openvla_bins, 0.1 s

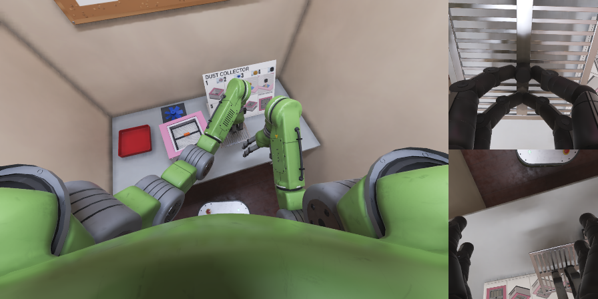R 160 3 639, 0 41 91, -100 4 -2, 126, tips 18 -74 147, 18 74 147, -18 74 147, -18 -74 147. L 53 -116 791, 0 42 91, -31 -86 40, 14, tips 18 14 146, 18 -16 146, -18 -6 145, -18 5 145. Base. Camera 1615, 0 -41 -91

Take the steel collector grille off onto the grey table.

128 128 128 128 128 128 255 128 128 128 128 128 128 128 128 128 128 128 128 133 134 142 128 127 130 0 128 128 128 128 128 128 128 128 128 128 128 128 128 128 128
